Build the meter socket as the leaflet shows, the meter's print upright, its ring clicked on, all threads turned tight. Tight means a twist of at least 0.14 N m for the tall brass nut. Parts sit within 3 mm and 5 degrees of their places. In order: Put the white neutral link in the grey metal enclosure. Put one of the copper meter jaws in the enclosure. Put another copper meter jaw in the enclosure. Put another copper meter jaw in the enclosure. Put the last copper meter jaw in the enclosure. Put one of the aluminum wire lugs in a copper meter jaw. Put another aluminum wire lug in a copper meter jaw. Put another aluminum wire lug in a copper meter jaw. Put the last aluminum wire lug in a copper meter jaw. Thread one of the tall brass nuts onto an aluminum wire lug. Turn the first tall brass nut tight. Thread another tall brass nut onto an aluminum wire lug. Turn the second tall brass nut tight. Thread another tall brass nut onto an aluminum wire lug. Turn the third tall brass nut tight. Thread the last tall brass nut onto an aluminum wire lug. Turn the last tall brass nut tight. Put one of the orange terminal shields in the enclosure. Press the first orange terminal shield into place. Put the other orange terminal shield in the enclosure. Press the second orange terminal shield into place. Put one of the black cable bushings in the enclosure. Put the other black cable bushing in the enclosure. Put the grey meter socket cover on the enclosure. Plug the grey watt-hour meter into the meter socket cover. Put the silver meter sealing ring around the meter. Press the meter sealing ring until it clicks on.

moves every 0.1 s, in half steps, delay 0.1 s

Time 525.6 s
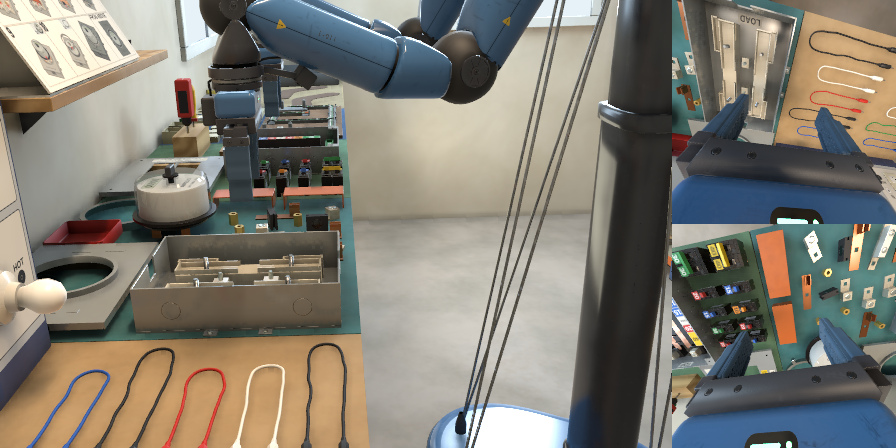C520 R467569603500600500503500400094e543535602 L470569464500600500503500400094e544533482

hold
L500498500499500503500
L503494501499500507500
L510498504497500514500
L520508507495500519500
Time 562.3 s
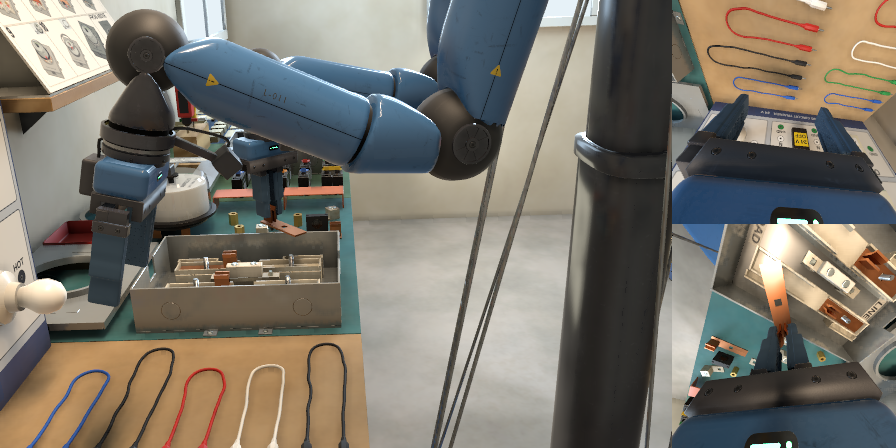C520 R471596512500600501429501429014e547546535 L444575406476597495502495400094e533543424

R498516458498434501500
R497516467500436500500
R497516475500440500500
R499514487499450498500
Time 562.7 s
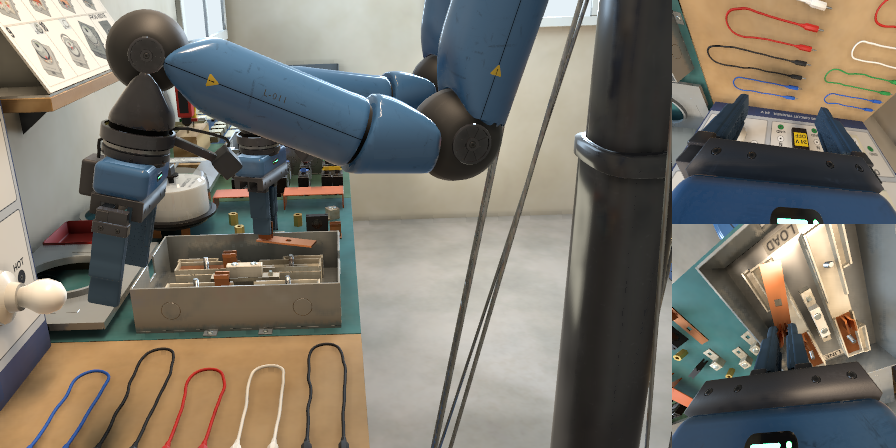C520 R470599502500600500473500404014e544546533 L444575406476597495502495400094e533543424

R500512496500464500500
R501508497500482500500
R502506499
hold
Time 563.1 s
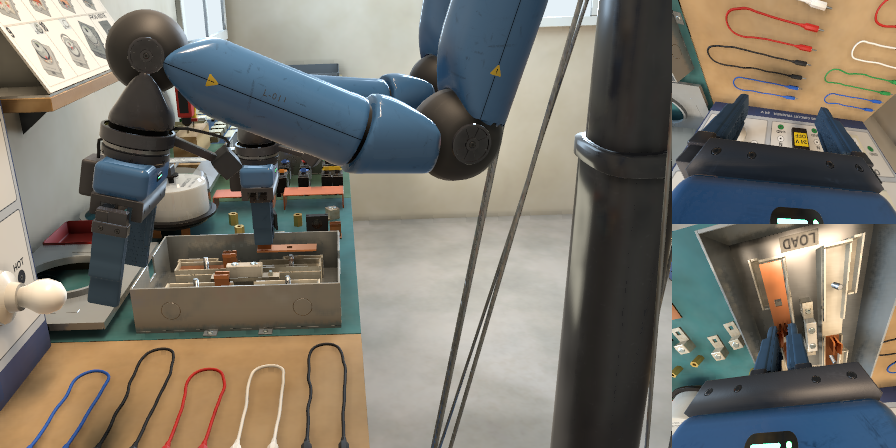C520 R470602501500600500501500400014e544546532 L444575406476597495502495400094e533543424

hold
hold
R502502499
R502506499
R502510499
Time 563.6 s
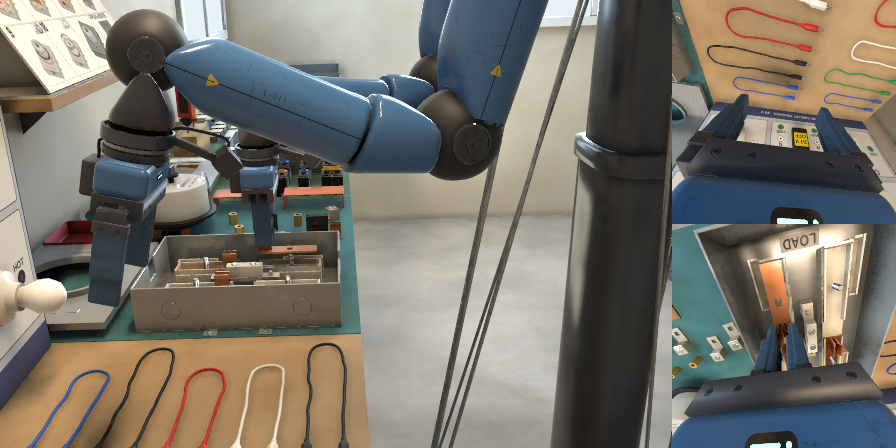C520 R470603500500600500500500400014e544546532 L444575406476597495502495400094e533543424

R500512500
R501516502
R500518500
R500518500
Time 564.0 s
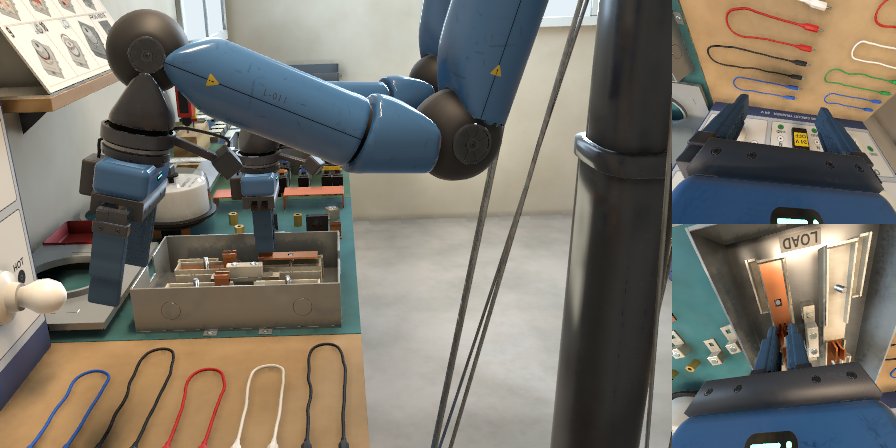C520 R470606500500600500500500400014e544546532 L444575406476597495502495400094e533543424

R500518500
R500514500
R502510499
hold
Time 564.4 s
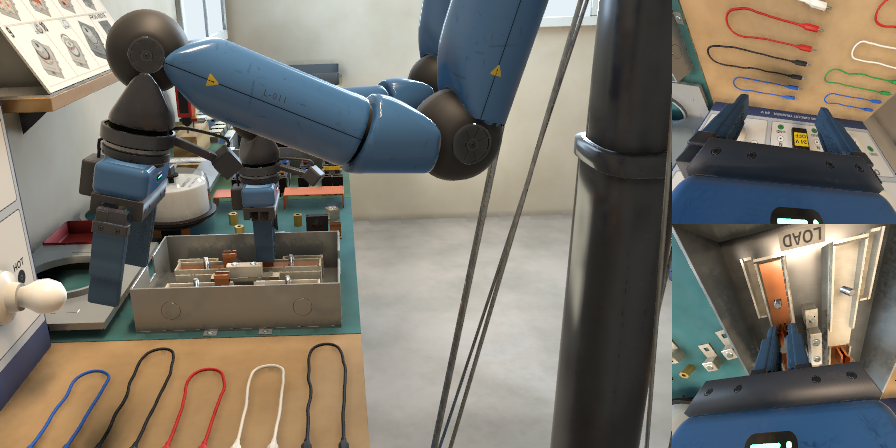C520 R470610500500600500500500400014e543546532 L444575406476597495502495400094e533543424

hold
R500504500500500500512
hold
hold
hold
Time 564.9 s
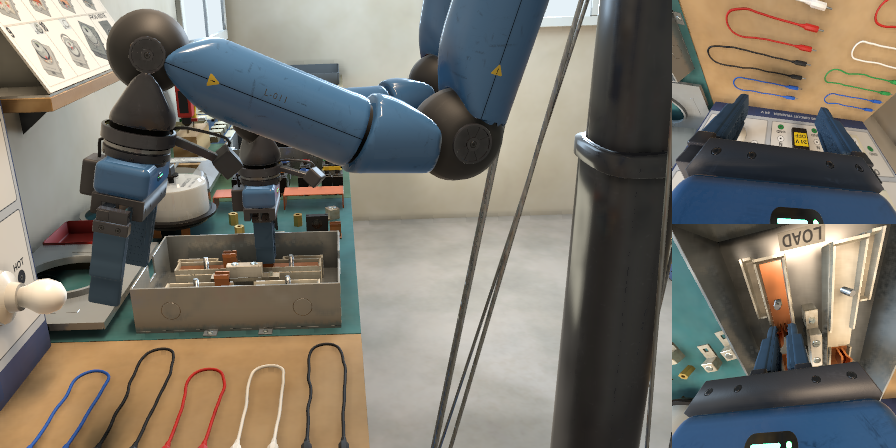C520 R470610500500600500500500400014e543546532 L444575406476597495502495400094e533543424

hold
hold
hold
hold
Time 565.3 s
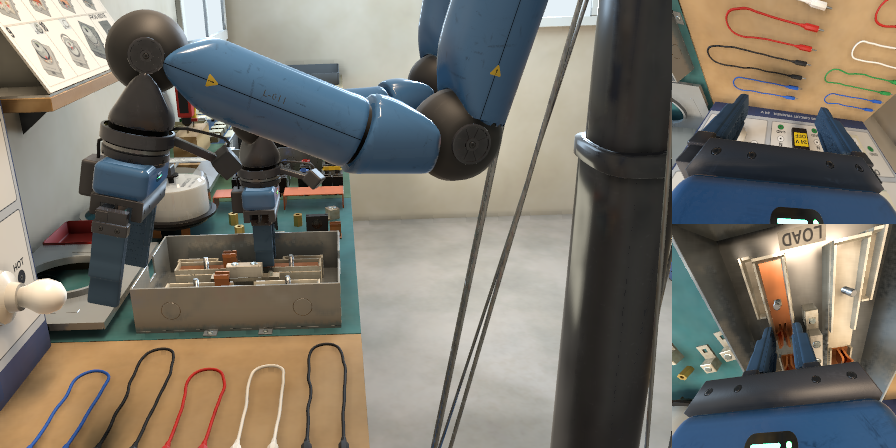C520 R470611500500600500500500400026e543546532 L444575406476597495502495400094e533543424

hold
R501480502
R501462504
R507456512
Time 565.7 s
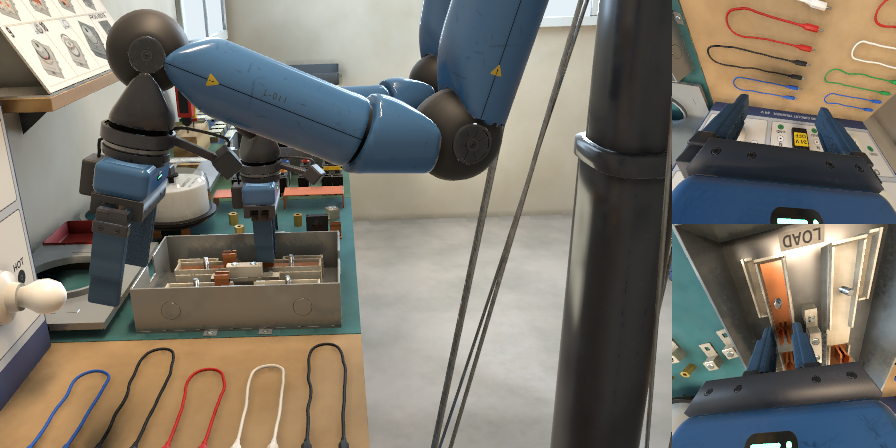C520 R470608501500600500500500400026e544546532 L444575406476597495502495400094e533543424

R516460528
R527472552
R538484573
R546498587
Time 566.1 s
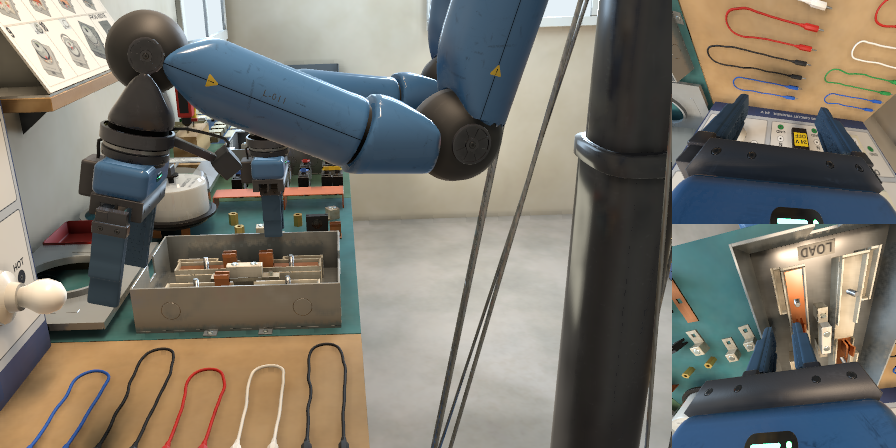C520 R475601509500600500500500400026e549546535 L444575406476597495502495400094e532543424

R548508593
R549514595
R549518595
R548520593
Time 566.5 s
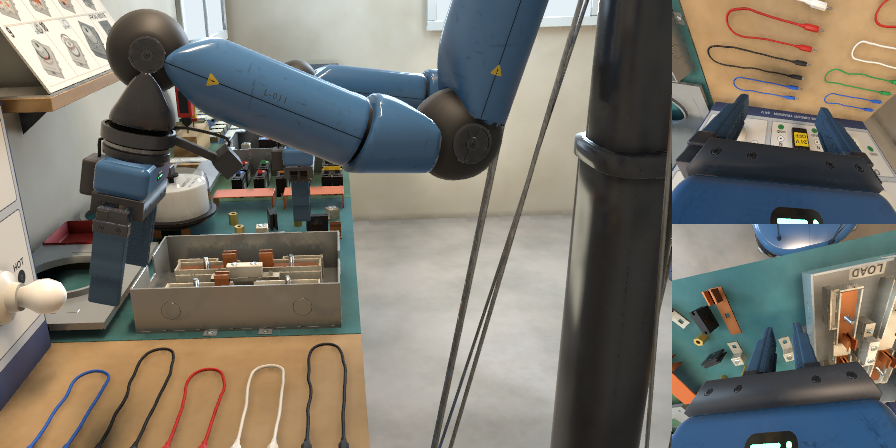C520 R486602530500600499500499400026e563546538 L444575406476597495502495400094e533543424

R546522592
R543522584
R536522572
R525520552
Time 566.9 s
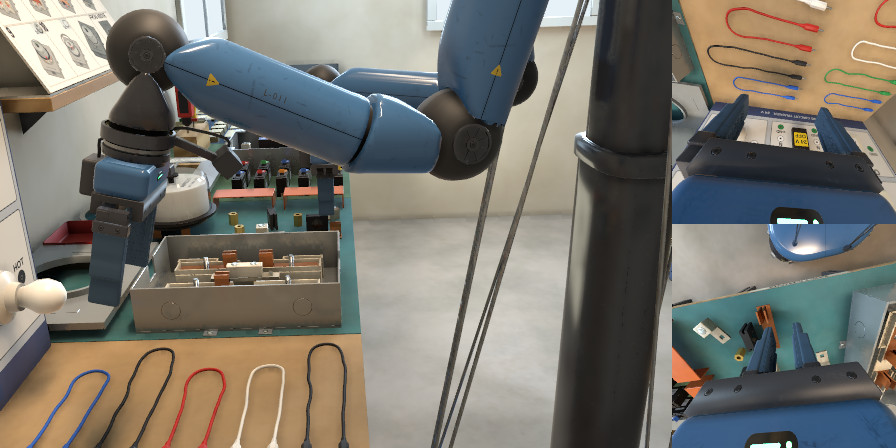C520 R495606547500600499500499400026e573545534 L444575406476597495502495400094e533543424

R515518533
R507514517
R502508506
R500504500
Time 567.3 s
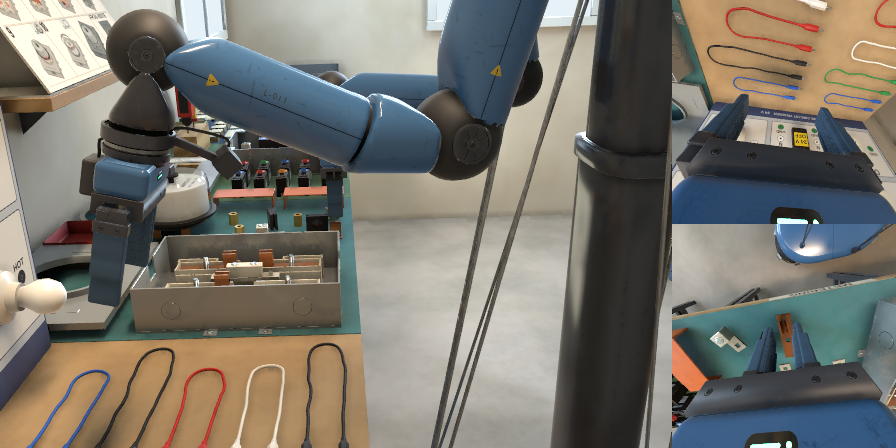C520 R499610555500600500500500400026e575544531 L444575406476597495502495400094e533543424

R500502500
hold
hold
hold
R498506501
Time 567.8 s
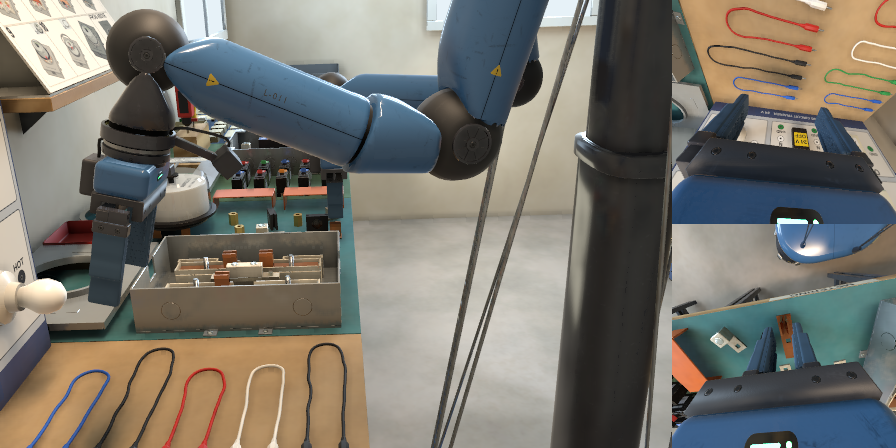C520 R499611555500600500500500400026e575544531 L444575406476597495502495400094e533543424

R497512499
R497520499
R500528500
R502530499
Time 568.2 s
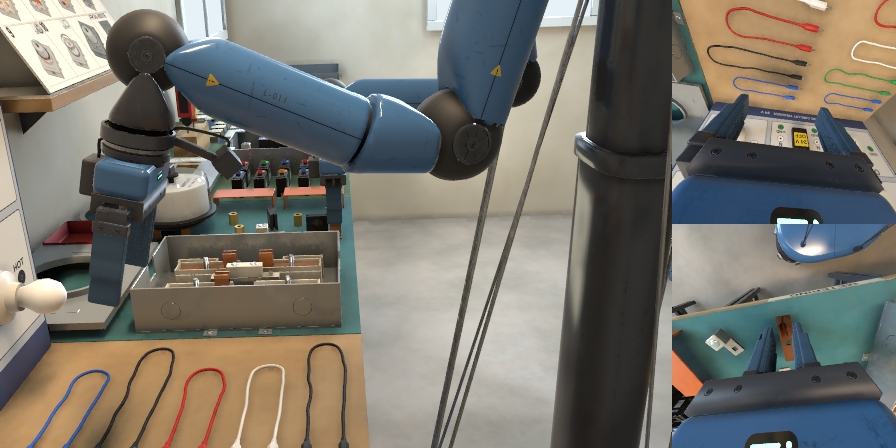C520 R498614555500600500500500400026e574544531 L444575406476597495502495400094e533543424

R500524500
R500514500
hold
hold
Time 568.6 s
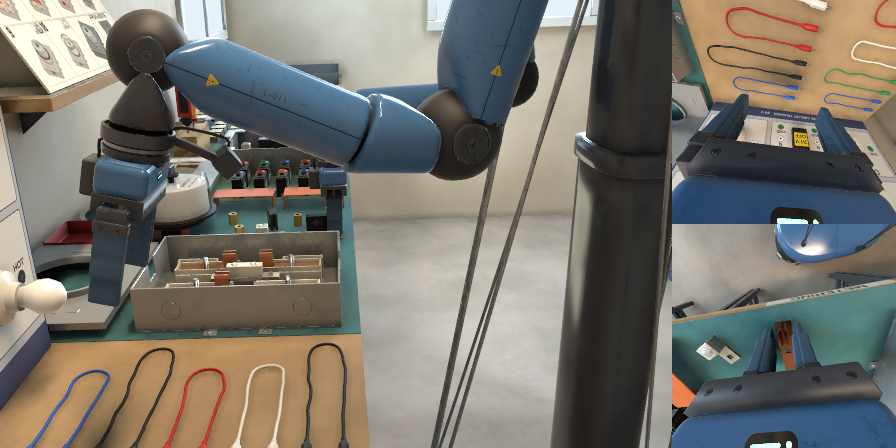C520 R498619555500600500500500400026e573545532 L444575406476597495502495400094e533543424

R500498500500500500474
hold
hold
hold
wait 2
